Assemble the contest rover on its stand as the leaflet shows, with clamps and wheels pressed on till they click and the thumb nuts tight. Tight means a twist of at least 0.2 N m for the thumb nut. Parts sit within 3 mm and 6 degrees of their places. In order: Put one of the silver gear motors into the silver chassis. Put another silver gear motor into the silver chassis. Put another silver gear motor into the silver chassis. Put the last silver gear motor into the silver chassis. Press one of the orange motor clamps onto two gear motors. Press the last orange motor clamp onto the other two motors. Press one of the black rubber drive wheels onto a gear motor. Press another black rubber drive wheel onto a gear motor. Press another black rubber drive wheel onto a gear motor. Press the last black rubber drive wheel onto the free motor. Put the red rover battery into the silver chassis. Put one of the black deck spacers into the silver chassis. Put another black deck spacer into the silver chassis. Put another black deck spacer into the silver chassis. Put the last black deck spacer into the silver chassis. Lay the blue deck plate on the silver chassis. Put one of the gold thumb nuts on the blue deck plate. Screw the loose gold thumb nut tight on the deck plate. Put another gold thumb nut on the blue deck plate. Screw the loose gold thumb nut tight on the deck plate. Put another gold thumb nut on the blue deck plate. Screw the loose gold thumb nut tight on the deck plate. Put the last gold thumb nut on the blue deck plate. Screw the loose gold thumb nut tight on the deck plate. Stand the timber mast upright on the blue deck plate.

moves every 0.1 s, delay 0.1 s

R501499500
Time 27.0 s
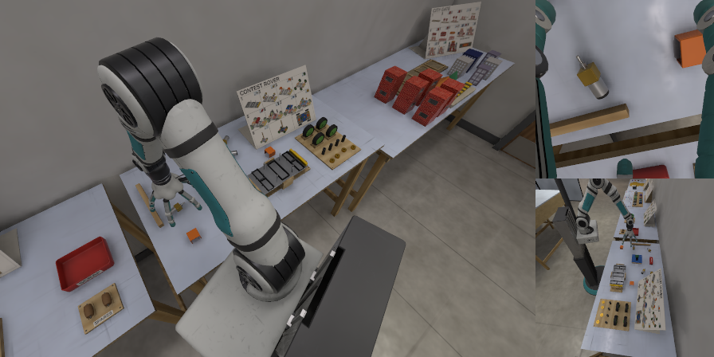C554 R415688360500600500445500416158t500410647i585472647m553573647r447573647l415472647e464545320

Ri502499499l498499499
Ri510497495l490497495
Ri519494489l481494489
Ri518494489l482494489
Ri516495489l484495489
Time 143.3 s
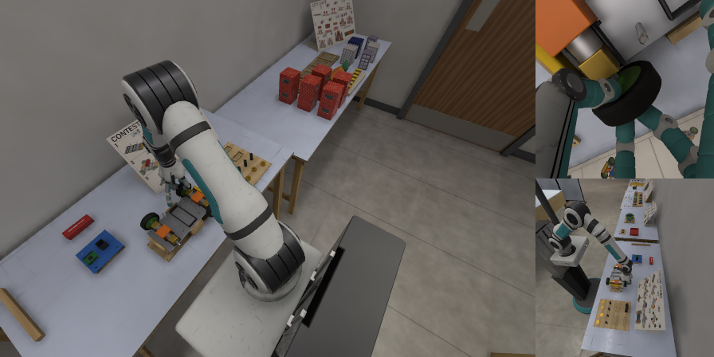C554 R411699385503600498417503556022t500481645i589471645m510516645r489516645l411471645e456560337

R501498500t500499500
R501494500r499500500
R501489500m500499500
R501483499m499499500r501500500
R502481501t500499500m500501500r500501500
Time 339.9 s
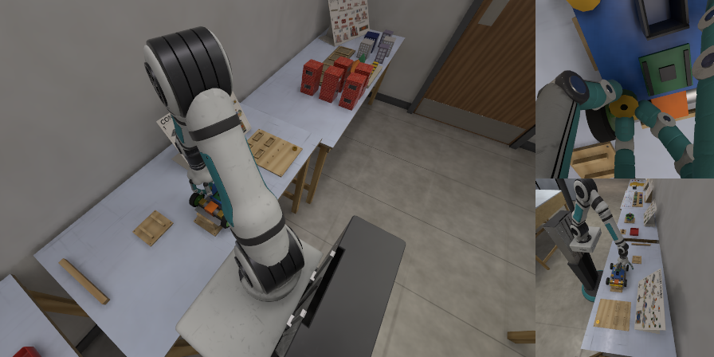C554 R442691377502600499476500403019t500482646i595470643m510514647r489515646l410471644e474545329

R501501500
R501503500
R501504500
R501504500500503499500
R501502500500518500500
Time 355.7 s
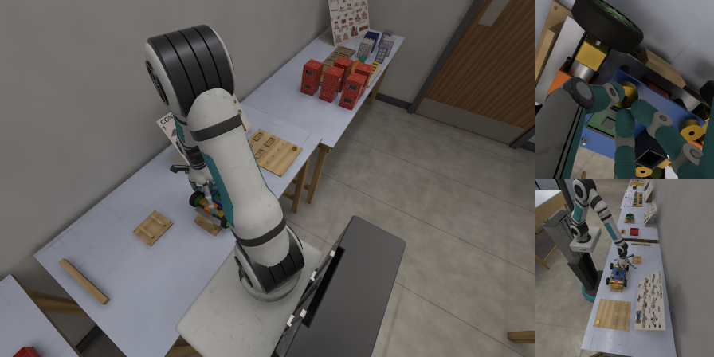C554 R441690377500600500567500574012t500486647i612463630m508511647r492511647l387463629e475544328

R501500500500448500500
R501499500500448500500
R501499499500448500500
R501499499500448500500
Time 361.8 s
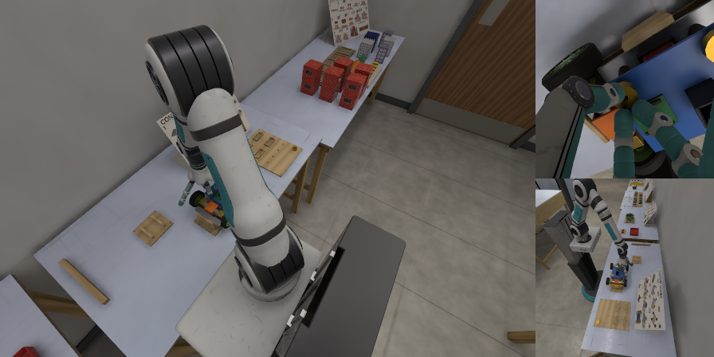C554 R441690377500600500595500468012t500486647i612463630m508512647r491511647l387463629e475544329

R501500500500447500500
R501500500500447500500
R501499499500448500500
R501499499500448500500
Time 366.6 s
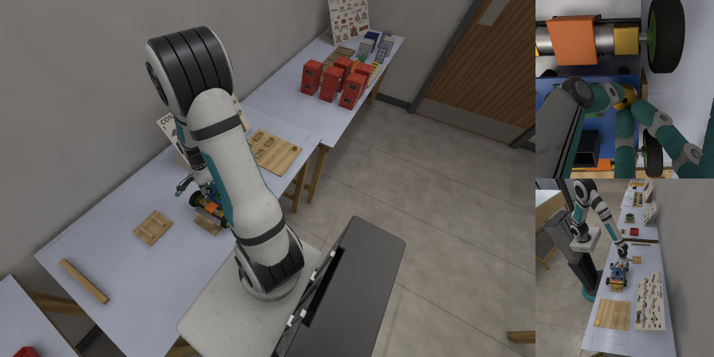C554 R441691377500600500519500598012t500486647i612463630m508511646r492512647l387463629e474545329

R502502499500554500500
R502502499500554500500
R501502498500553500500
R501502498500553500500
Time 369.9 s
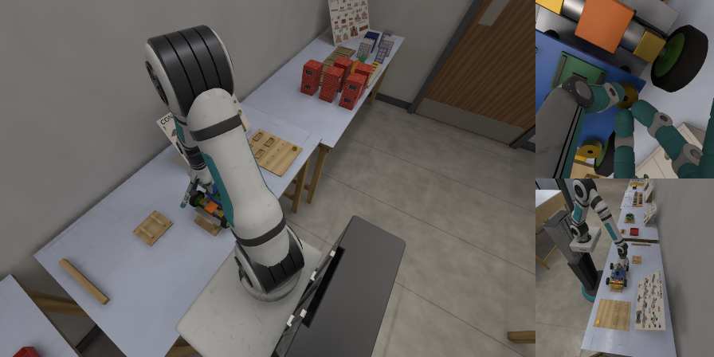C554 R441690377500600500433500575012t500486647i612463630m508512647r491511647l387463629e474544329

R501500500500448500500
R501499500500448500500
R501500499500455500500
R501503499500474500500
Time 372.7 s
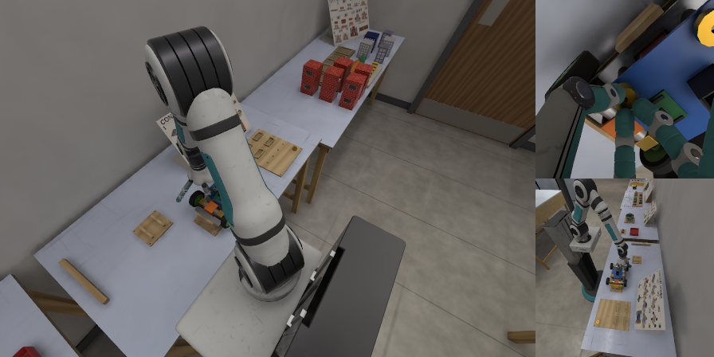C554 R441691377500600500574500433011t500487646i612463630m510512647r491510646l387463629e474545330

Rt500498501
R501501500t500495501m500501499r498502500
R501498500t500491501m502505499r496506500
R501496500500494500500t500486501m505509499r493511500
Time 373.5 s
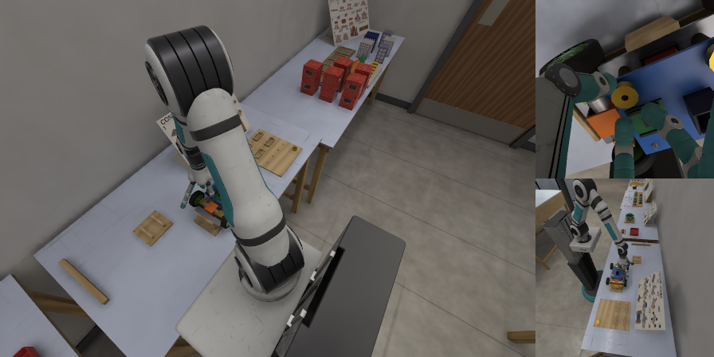C554 R441690377501600500598500480032t500475647i612463630m514520646r486519647l387463629e474544329

R501499500500449500500
R501499500500449500500
R501499499499450500500
R501499499499450500500
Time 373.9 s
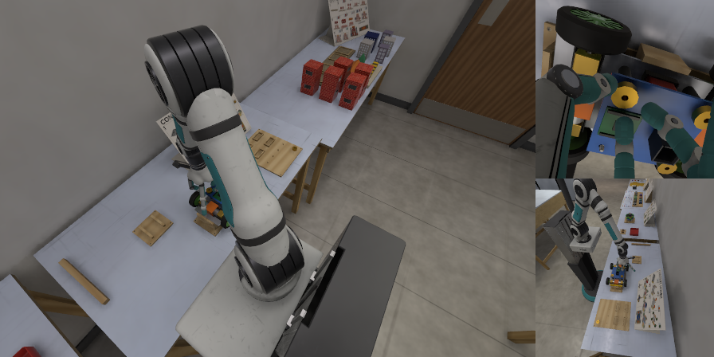C554 R441690377501600500585499553032t500476647i612463630m514519646r486519647l387463629e474544329

R501500500500450501500
R501501500500456501500
R501504500500475500500
R501507500500492500500
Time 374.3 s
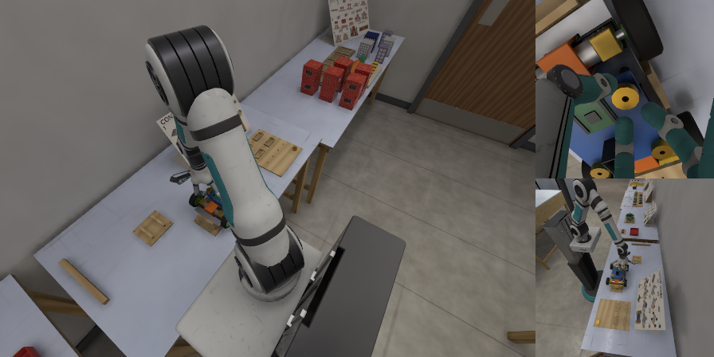C554 R441691377500600500540500592032t500476647i612463630m514519646r486519647l387463629e474545329

R501506499
R501504499
hold
hold
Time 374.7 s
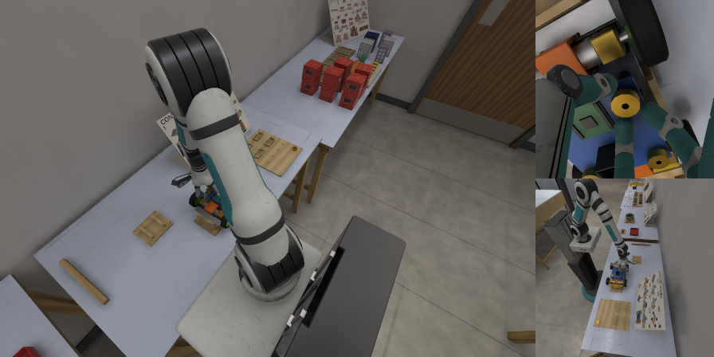C554 R441693377500600500539500592032t500476647i612463630m514519646r486519647l387463629e473546331

R501499500t500502499i501500499r501499499
Rt500505499m498497500r503496499
Rt500506500m498496500r504496500
Rm497496500
Rt500504500m497496500r503496500
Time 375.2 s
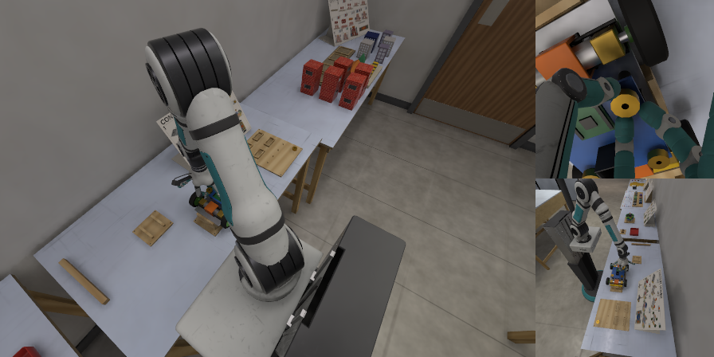C554 R441693377500600500539500592024t500481647i611464631m512516647r488516647l387463629e473546331

Rt500499500m497496500r500500499
Rt500506497m497496498r504495497l501500501
Rt500515492i499500501m493490493r508489493l504501504
Rt500520488i496501504m491487490r511485490l506502505
R501499499500506500500t500516491i493502506m492489492r509488492l506502506
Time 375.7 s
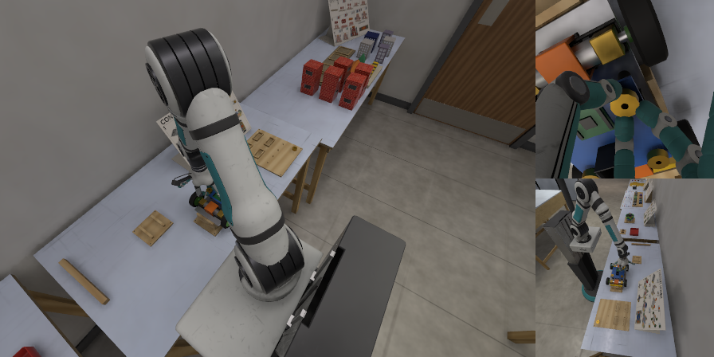C554 R441694377500600500539500592020t500483646i609464633m510514646r489515646l391464632e473546331

R501499499500515500500t500516491i493503506r510488492l506502505
R501499500500520500500t500518490i494502505m491487491r511486491l506502505
R501499500500520500500m489488491l506502505
R501499500500520500500i497501502r508485491l506502504
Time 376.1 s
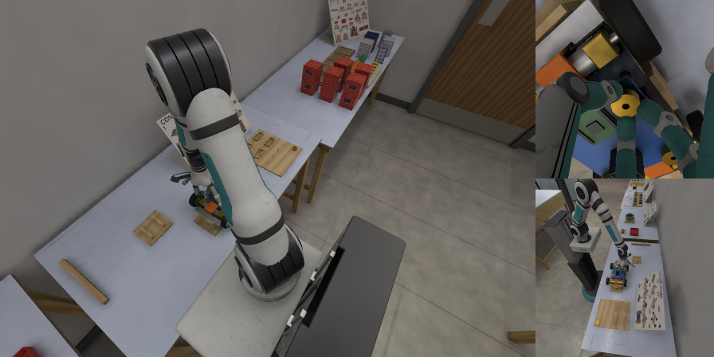C554 R442694377500600500562500579019t500483646i602467639m513513646r492515646l397467638e473546331

R501499500500521500500t500518489m486489490r507485491l503501502
R501499500500521500500
R501499500500520500500i498501501r507484491l503501502
R501499500501514500500t500520487i497501502m484488489r508482489
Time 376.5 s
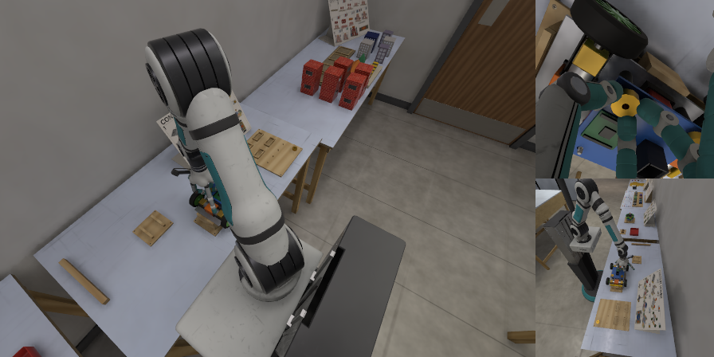C554 R441694377500600500583500556019t500483646i599468640m513513646r492515646l401468641e473546331

R501499500501506500500i496501502
Ri496501502
hold
R501499500500501500500i497501502m483488489
R501499500500507500500t501520487i497501502r507481489
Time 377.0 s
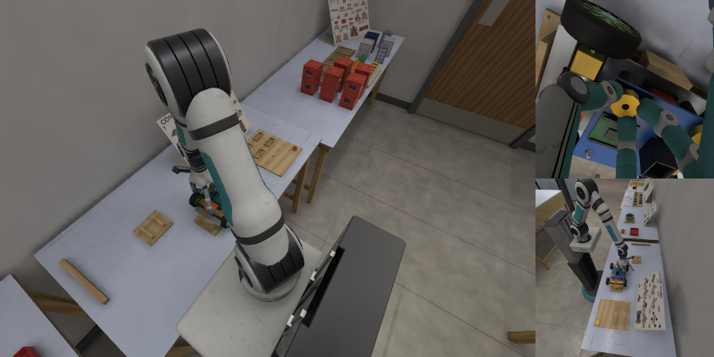C554 R441694377500600500586500552019t500484646i594469643m512513646r491515646l404469642e473546331

R501499500500514500500
R501499500500518500500
R502499499500519501500t501520487i500500499m483489488
R502499499500514501500
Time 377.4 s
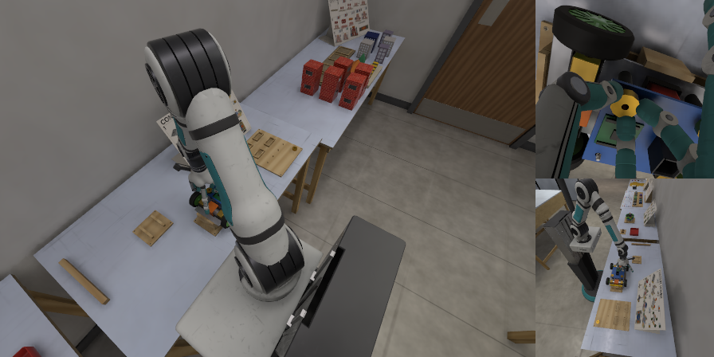C554 R441694377500600500594500533018t500484646i592470645m512513646r491515646l404469642e473546331

R502499500500507500500t501520487i500500499
Rt501520487i497501501
R501499499
Rt501520487m482490489
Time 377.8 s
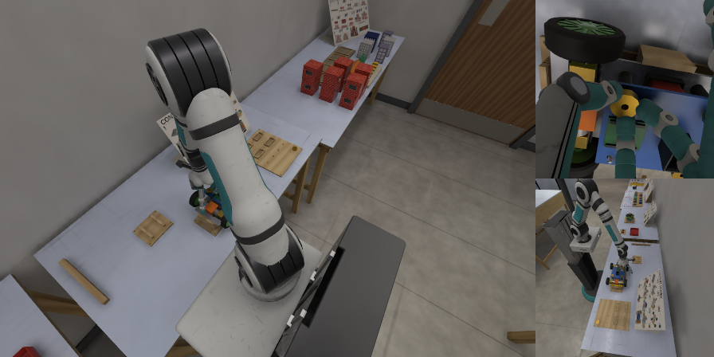C554 R441694377500600500597500524018t500484646i590471644m512513646r491515646l404469642e473546331

R502499499500506500500
R502499499500514500500
R502499499500519500500
R502499499500520500500
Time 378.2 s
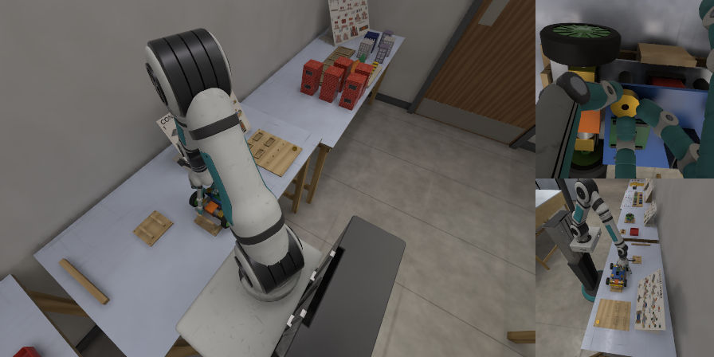C554 R442694377500600500600500507018t500484646i589471645m512513646r491515646l404469642e473546331

R502499499500514500500t501520487m481491488
Rt501520487
R502499499500502500500t501520487m480491488
Rt501520487
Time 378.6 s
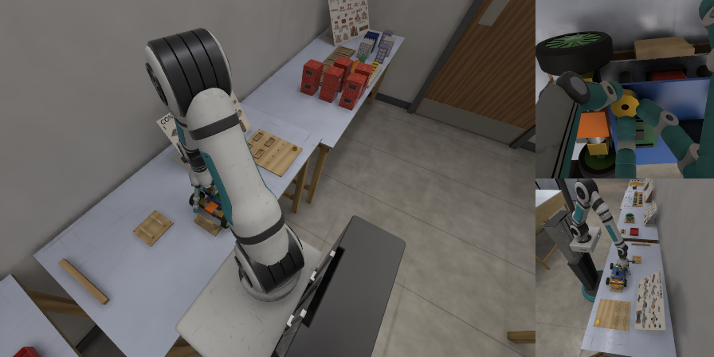C554 R442694377500600500600500495018t500484646i589471645m512513646r491515646l404469642e473546331

Rt501520487
R502499499500505500500t502520487r507481488
R502499499500512500500t502520487m479491488
R502499499500515500500t502520487m479492488
R502499499500515500500t502520487
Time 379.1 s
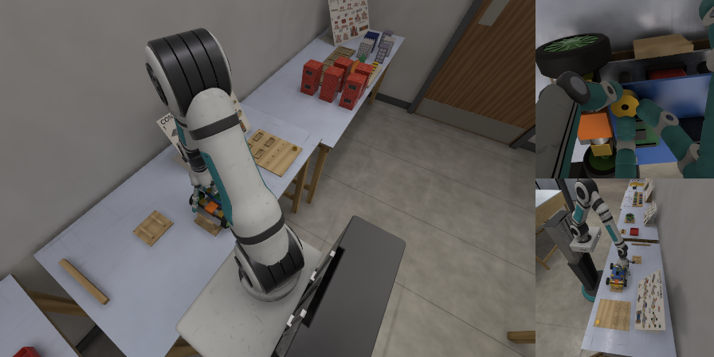C554 R442694377500600500599500485018t500483646i589471645m512513646r491515646l404469642e473546331

R502499499500511500500t502520487
R501499499500506500500t502520487
Rt502520487
Rt502520487r506480488
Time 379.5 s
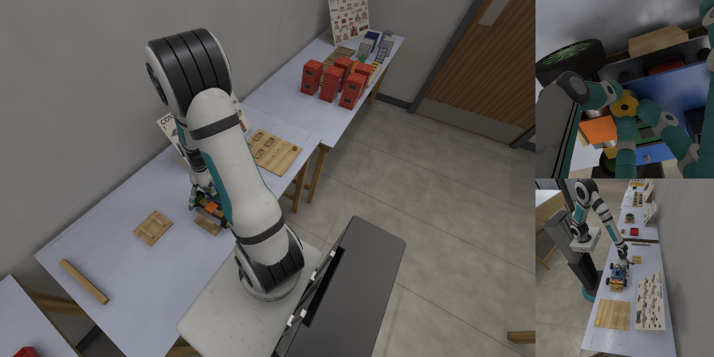C554 R441694377500600500596500473019t500483646i589471645m512513646r491515646l404469642e473546331

Rt502518489m483490489r508484490
Rt501509496m493495496r502491496
Rt500499500m499500500r499500500
Rm500501500r499500500
Rr499500500
Rt500500499m499502499r499501499
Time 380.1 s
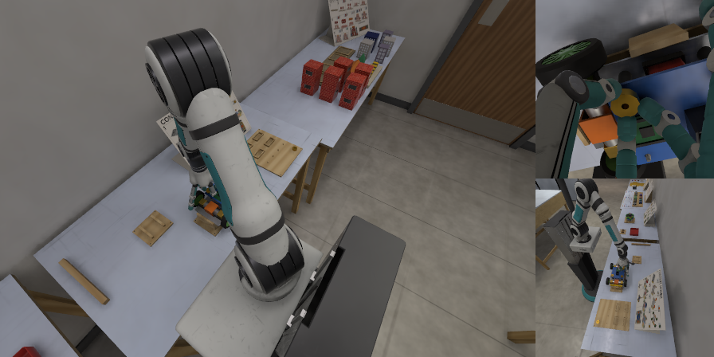C554 R441694377500600500596500472023t500481647i589471645m514514646r490516647l404469642e473546331

Rt500498500i502499499m499503500r498502500l499500499
Rt500497500m500504500r497503500
Rt500497499
Rm501501500
Rr498503501
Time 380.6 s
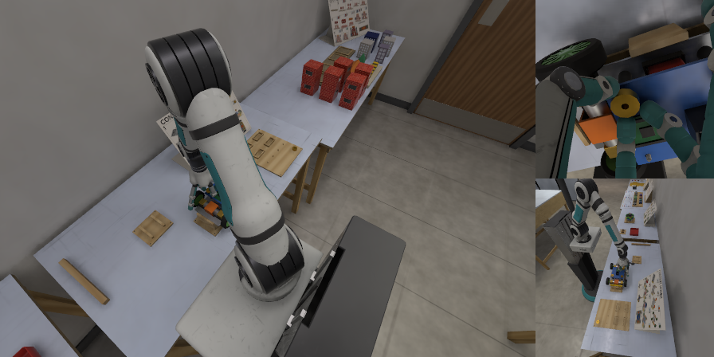C554 R441694377500600500596500472028t500478646i590470644m514517646r489518646l403469642e473546331

R501496499t500500501m500499500
R502491499t500501501
R501484500t500500501i505499497l496499498
R501480500t500499500i512496493m500502500r499500500l490497493
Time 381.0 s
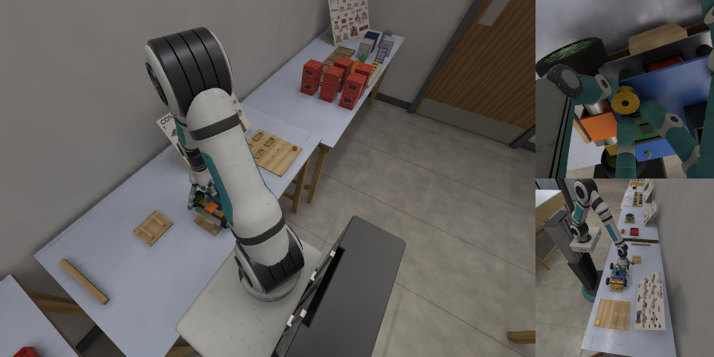C554 R442691377500600500596500472030t500478646i591470644m514517646r487520646l403468641e475544328

R509480506500494500500t500497500i513496492m501503500r498500500l490496492
R521484516500485500500i515495490l494498495
R531489526500477500500i511496492l495498496
R539493532500472499500m500502501
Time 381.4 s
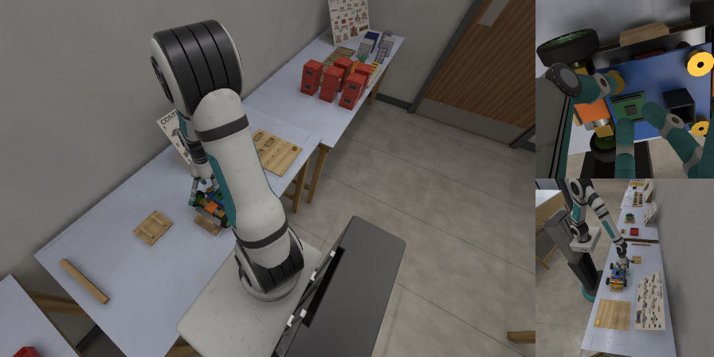C554 R447683382500600500599500487033t500475646i606465634m515519646r485520647l396466637e481541327

R543496534500469499500i504499496
R544498534500467500500l496499496
R544499535500467500500l496499496
R543499535500467499500
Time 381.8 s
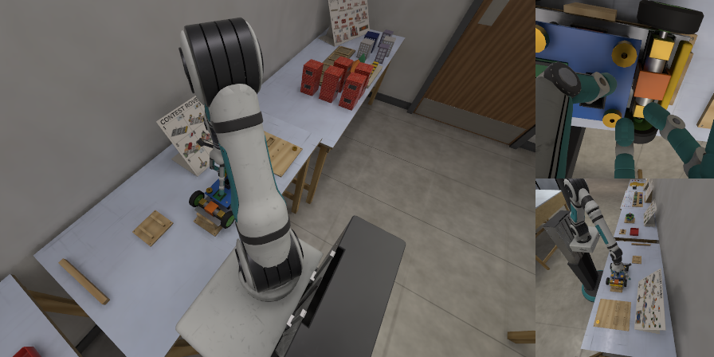C554 R465682397499600500594501534035t500475646i611464630m515521647r485520647l392465633e488543334

R543500535500467499500l498499498
R543499535501467500500i501500500l495498496
R544499535501468500500
R544499534501468499500l496499496
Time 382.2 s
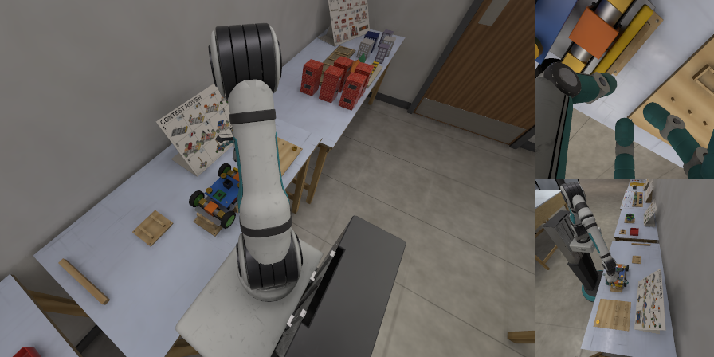C554 R484682413499600500566501575035t500475646i613463629m515521647r485520647l390464632e495548342

R543499535501467499500
R543499535500467500500l499500499
R543499534500467500500
R543499534501467499500
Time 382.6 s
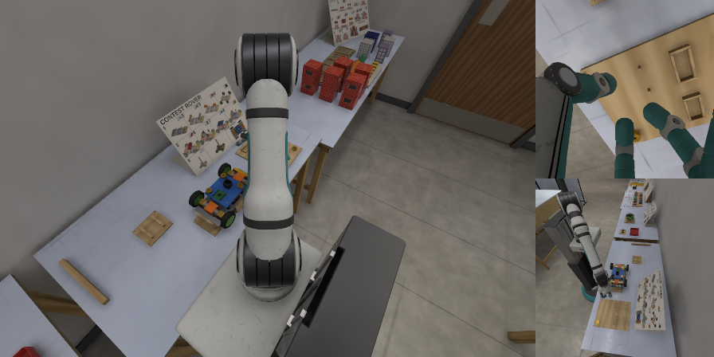C554 R503682428499600499523501597035t500475646i613464629m515521647r485520647l388463629e503556351

R542500534501468499500
R541501533501469500500
R538508530501471500500
R533516527501474499500
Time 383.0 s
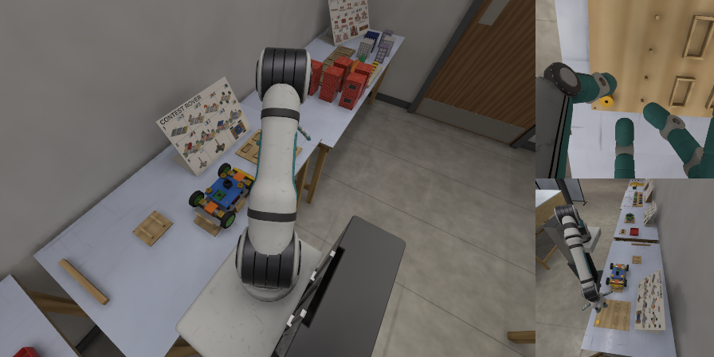C554 R521683444499600500475500597035t500475646i613464629m515521647r485520647l388463629e511567360

R526527521501479499500
R521536516501484499500
R516541512501488500500
R511541509501491500500
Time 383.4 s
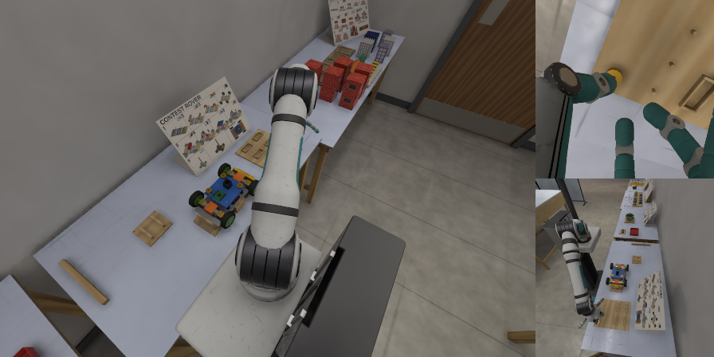C554 R532696453500600500448500585035t500475646i613464629m515521647r485520647l388463629e517583368

R508533505501494499500
R505523503501496499500
R502512501
hold
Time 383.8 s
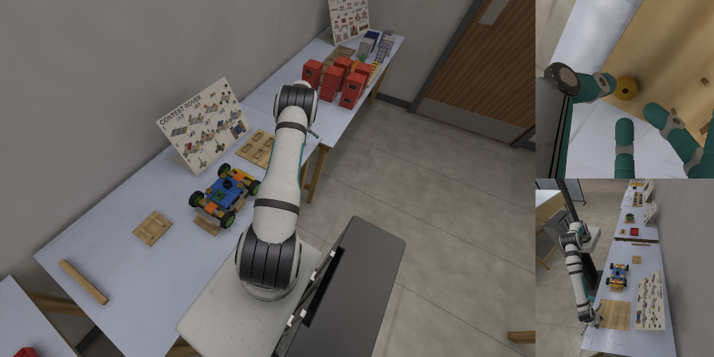C554 R535710455500600500440500580035t500475646i613464629m515521647r485520647l388463629e518592371

R500499499500500500500
hold
hold
hold
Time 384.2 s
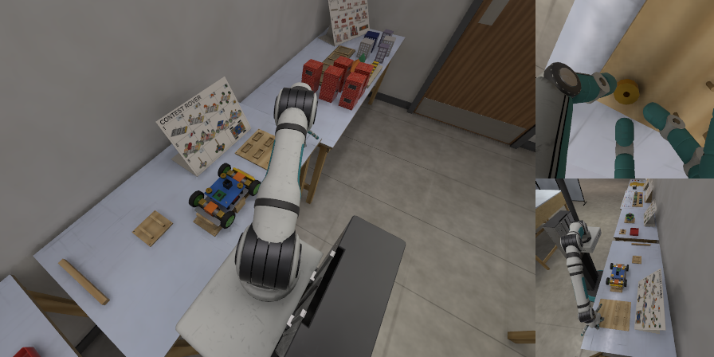C554 R535710456500600500440500580035t500475646i613464629m515521647r485520647l388463629e518593371

hold
hold
R499498498
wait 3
R500505500
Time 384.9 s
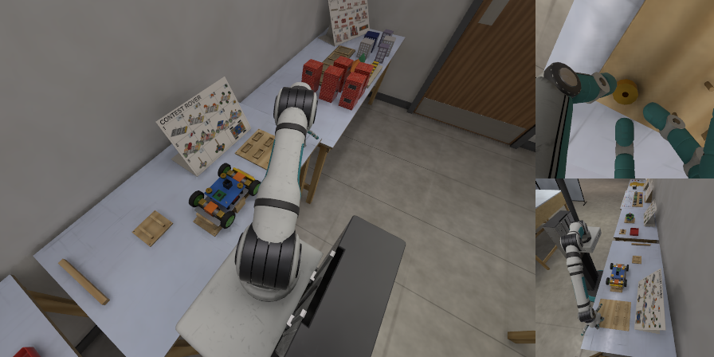C554 R535710455500600500440500580035t500475646i613464629m515521647r485520647l388463629e518592371

R500510501t500501500m499498500r501499500
R500513501m499498499
R500511500t500505498i499500501m497495498r503496498l502501502
R500506499t500502500i500499500m499498500r501498500l499500500
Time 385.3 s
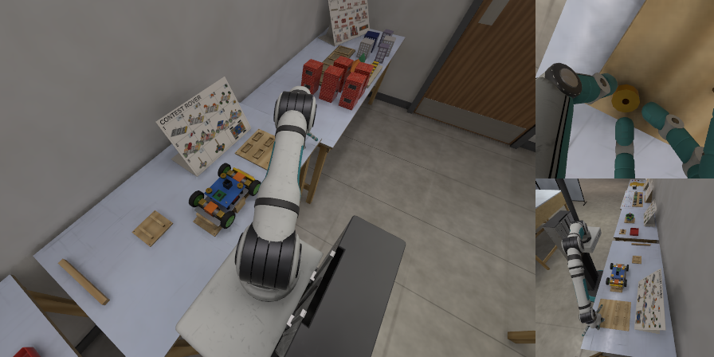C554 R535715456500600500440500580031t500477646i613464629m514519646r486519646l388464629e518597372

Rt500503499i499500500m498497499r502498499l501500501
Rt500499501i500500499m500501501r500501501l499500499
Rt500501500m499499500r501499500
Rt500504498i501500499m497496498r502496498l500500499
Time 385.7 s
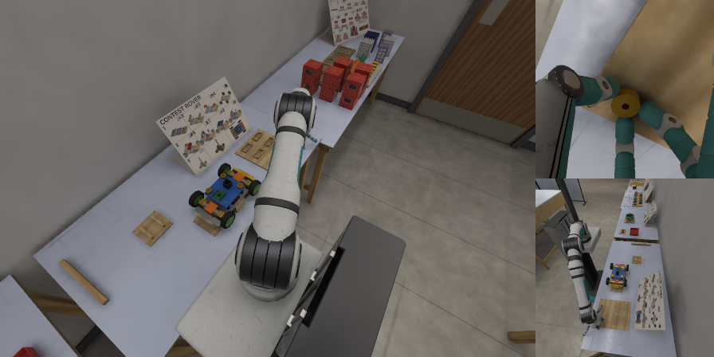C554 R535716456500600500440500580028t500478646i609465633m513518646r487518646l390464632e518597372

Rt500502500i504499496m499498500r501498500l498499498
Rt500503501m498497501r502497501l497499497
Rt500497501m501502501
Rr503497500
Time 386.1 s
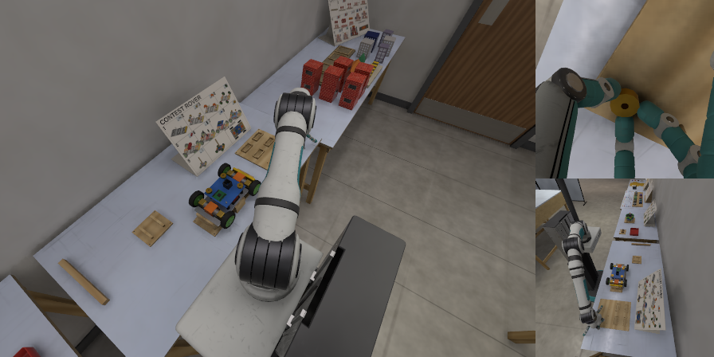C554 R535716456500600500440500580023t500480646i609465633m511516647r489515647l390465632e518597372

Rt500502499i504499496m498497499r501498499
Rt500508497i502499498m496494497r503496497l499500499
Ri498501502l503501503
Ri495501504l506502505
